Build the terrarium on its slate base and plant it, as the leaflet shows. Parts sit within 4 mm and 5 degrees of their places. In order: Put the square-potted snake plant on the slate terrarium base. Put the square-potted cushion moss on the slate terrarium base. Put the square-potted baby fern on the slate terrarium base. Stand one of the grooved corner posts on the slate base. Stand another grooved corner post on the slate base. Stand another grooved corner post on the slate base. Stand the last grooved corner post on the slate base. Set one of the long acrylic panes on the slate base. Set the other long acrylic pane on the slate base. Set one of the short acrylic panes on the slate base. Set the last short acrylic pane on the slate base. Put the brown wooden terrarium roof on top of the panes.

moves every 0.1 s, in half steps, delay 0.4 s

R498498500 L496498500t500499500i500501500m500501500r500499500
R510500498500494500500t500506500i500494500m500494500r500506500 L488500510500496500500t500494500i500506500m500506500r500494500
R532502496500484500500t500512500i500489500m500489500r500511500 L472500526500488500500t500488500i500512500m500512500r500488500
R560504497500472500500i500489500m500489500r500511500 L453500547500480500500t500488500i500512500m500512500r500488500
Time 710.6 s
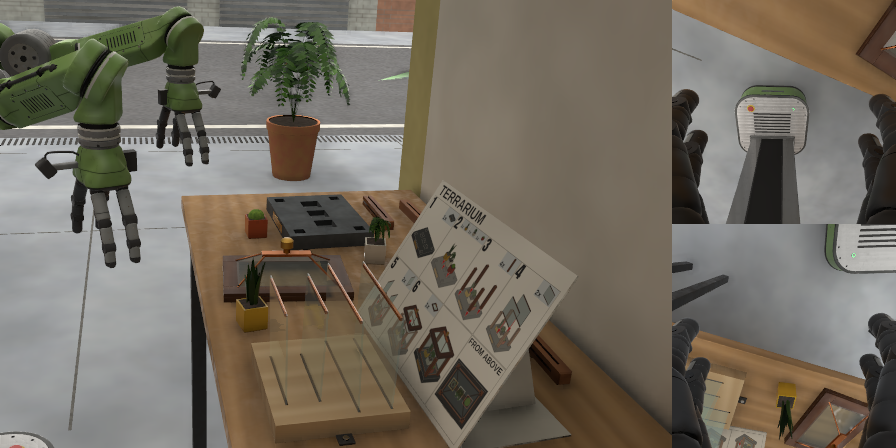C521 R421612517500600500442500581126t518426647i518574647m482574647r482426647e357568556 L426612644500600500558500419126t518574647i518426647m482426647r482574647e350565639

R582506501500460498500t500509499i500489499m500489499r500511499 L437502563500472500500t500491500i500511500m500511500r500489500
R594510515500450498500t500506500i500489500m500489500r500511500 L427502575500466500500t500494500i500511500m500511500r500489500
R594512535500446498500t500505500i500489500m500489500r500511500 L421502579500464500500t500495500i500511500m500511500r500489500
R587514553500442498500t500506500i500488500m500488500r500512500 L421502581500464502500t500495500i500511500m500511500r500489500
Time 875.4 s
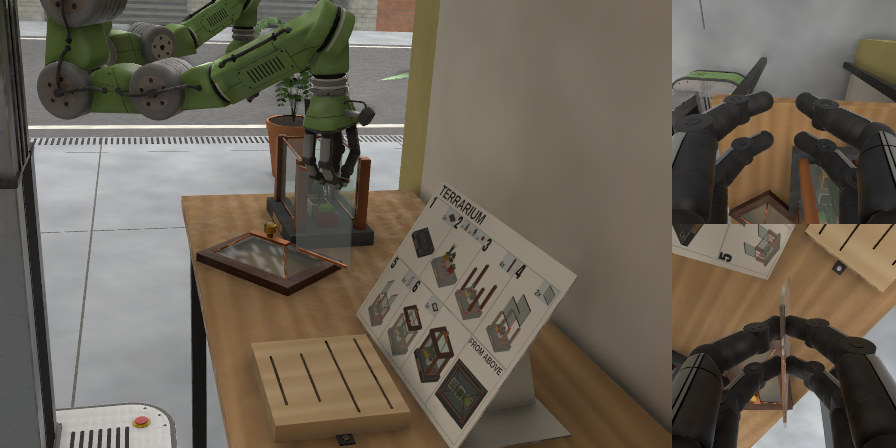C521 R508595566508600505438509422000t519494646i518506647m482506646r482494646e433564576 L445604759500600500596500528017t518516646i518484646m482484647r482517647e396566705

R513464608500474500500
R511464606500472500500
R507464606502470500500
R505462606502470500500
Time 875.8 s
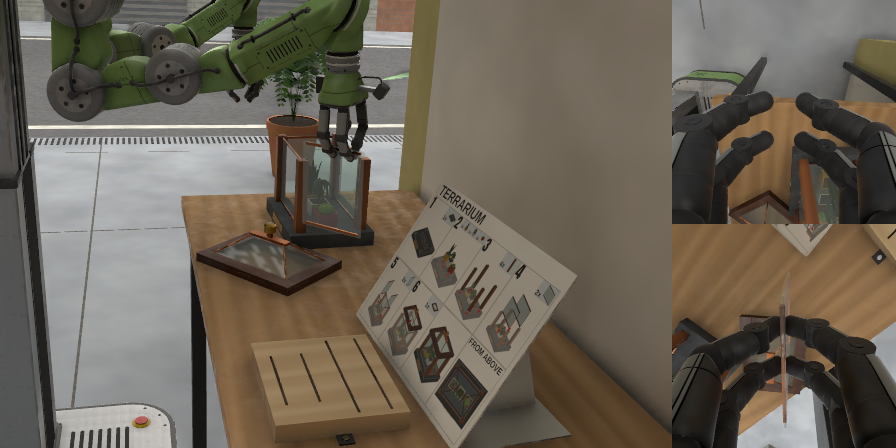C521 R512589588506600506452508413000t519494646i518506647m482506646r482494646e437558584 L445604759500600500596500528017t518516646i518484646m482484647r482517647e396566705

R503460606502468500500
R501460604500466502500
R499460604500464502500
R497460604502462500500
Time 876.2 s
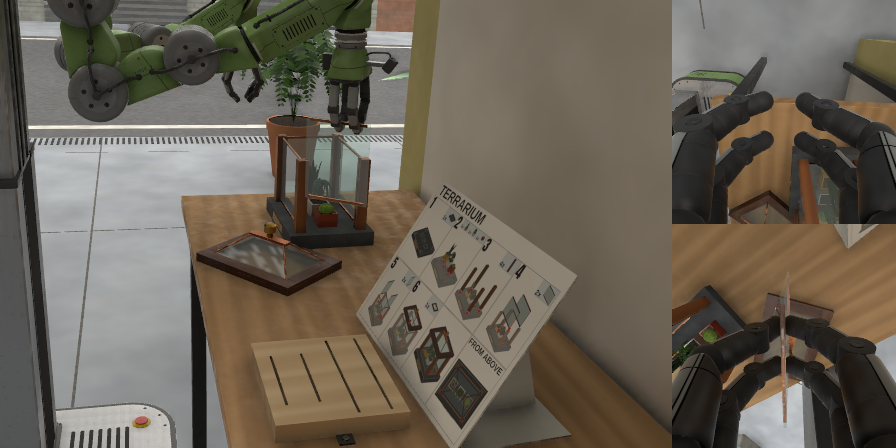C521 R514582611504600506471507405000t519494646i518506647m482506646r482494646e442550592 L445604759500600500596500528017t518516646i518484646m482484647r482517647e396566705

R497462604504462500500
R495464604504462500500
R495472602502462500500
R495482594502464500500
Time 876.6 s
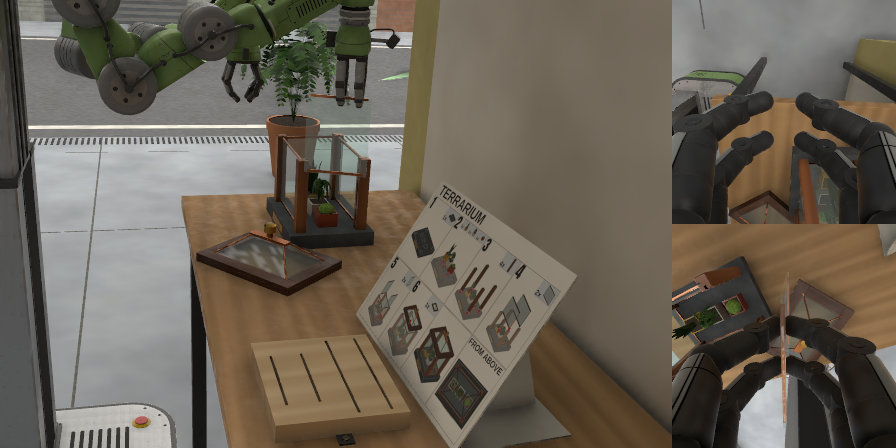C521 R514574633501600506496506400000t519494646i518506647m482506646r482494646e447541603 L445604759500600500596500528017t518516646i518484646m482484647r482517647e396566704

R497506562504476500500
R500526528504488498500
R498526502
hold
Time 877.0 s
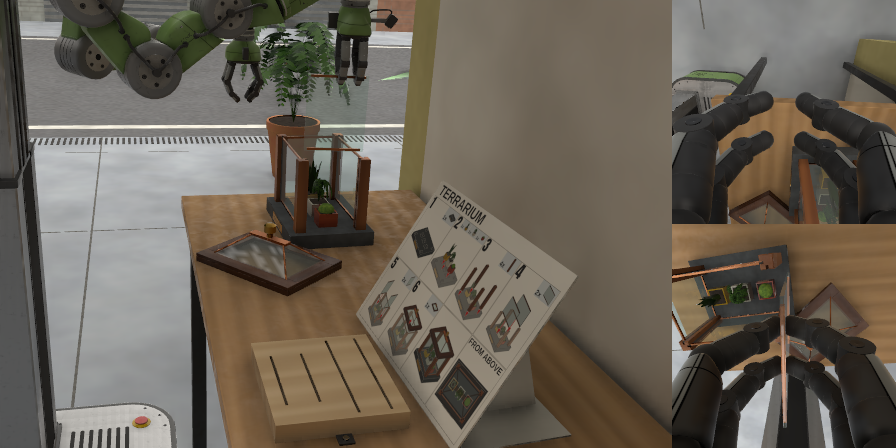C521 R513568655498600507523507403000t519494646i518506647m482506646r482494646e451533614 L444604759500600500596500528017t518516646i518484646m482484647r482517647e396566704

R498498494
hold
hold
R498502498498500500500
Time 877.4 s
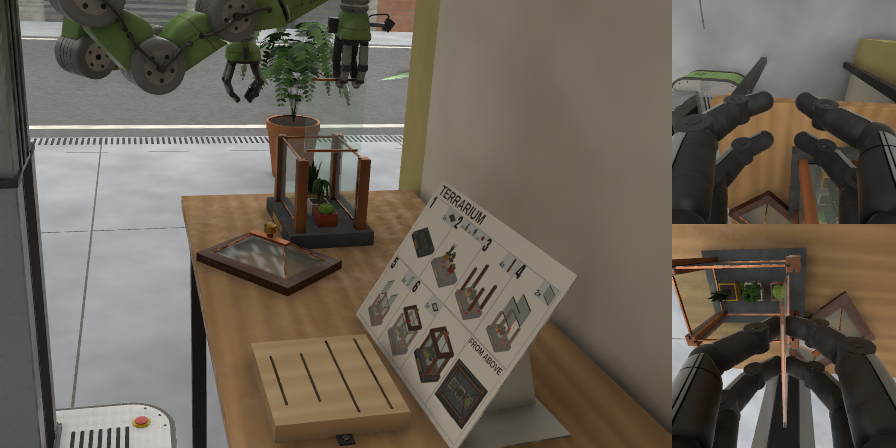C521 R513572659498600508528508404000t519494646i518506647m482506646r482494646e452537616 L445604759500600500596500528017t518516646i518484646m482484647r482517647e396566704

R498504496496500500500
R498506494496498498500
R496508494496498498500
R496510496
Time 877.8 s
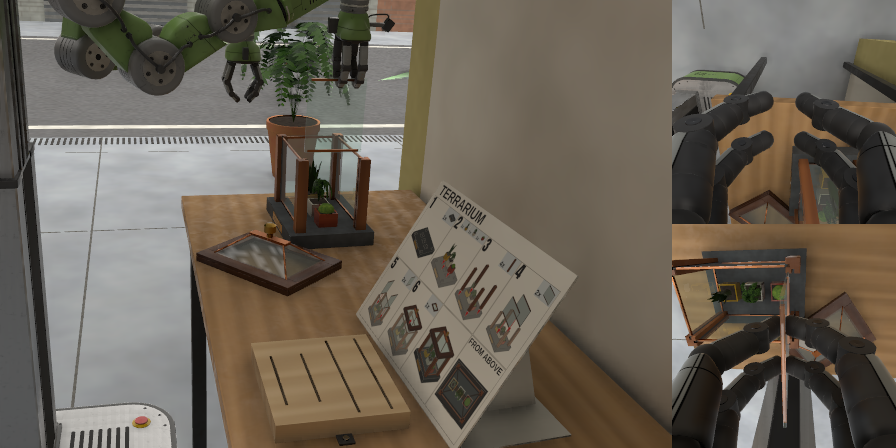C521 R513572659498600508528508404000t519494646i518506647m482506646r482494646e452537616 L444604759500600500596500528017t518516646i518484646m482484647r482517647e396566704

R498512498
R498512498
R498512498
hold
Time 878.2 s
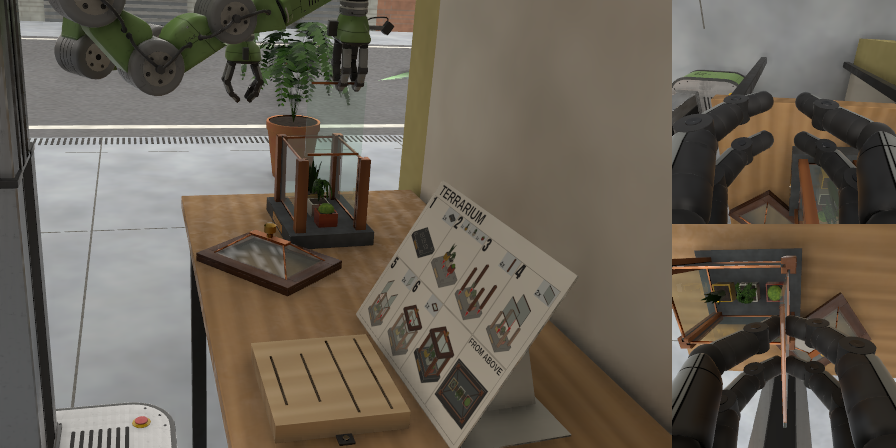C521 R513574659499600505529505404000t519494646i518506647m482506646r482494646e451538617 L444604759500600500596500528017t518516646i518484646m482484647r482517647e396566704

R496502496
hold
hold
Ri500457465
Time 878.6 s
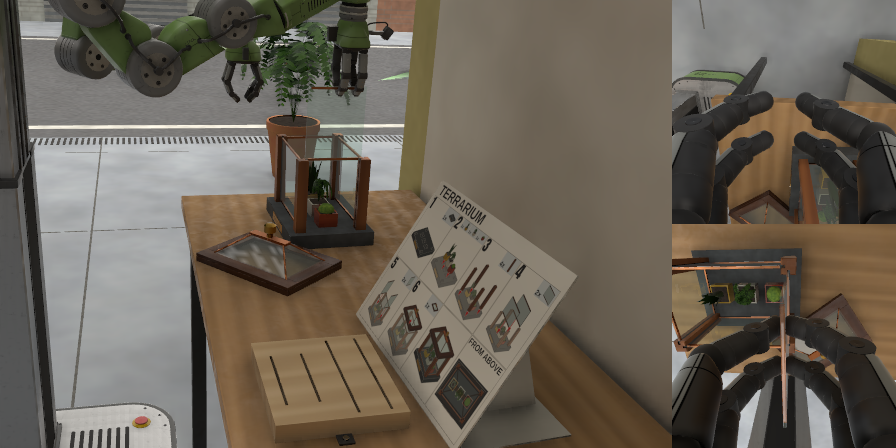C521 R513577659499600505529505404000t519494646i518506647m482506646r482494646e451540617 L445604759500600500596500528017t518516646i518484646m482484647r482517647e396566704

hold
R498498496
R498498494
hold
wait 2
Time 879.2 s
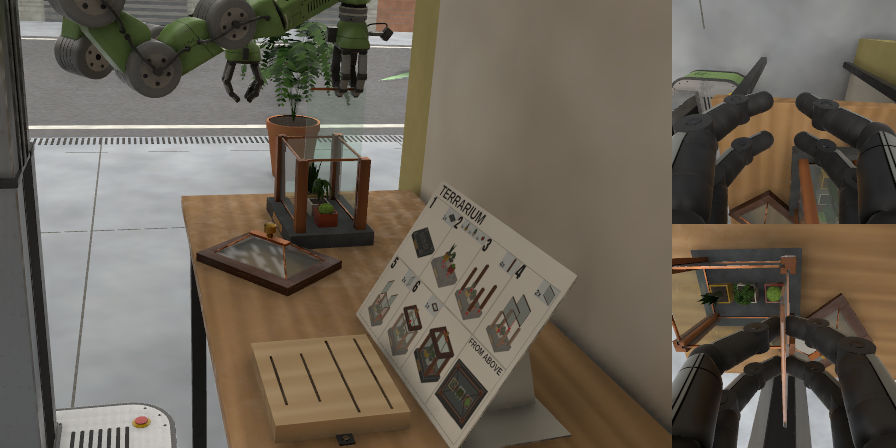C521 R513577659499600505529505404000t519494646i518506646m482506646r482494646e451540617 L445604759500600500596500528017t518516646i518484646m482484647r482517647e396566704

R498520496
R498546496
R498566496498500500500
R496572498
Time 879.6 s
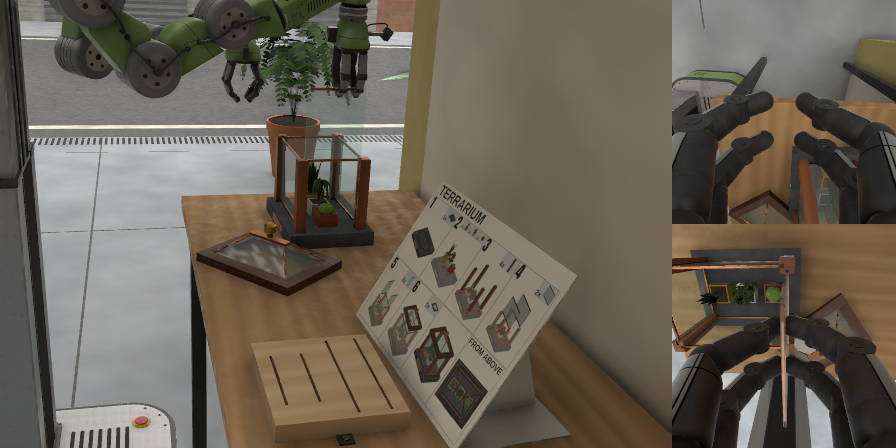C521 R513577658499600505529505404000t519494646i518506646m482506646r482494646e451540617 L445604759500600500596500528017t518516646i518484646m482484647r482517647e396566704

R496576498
R496578496
R498576496
R498574496
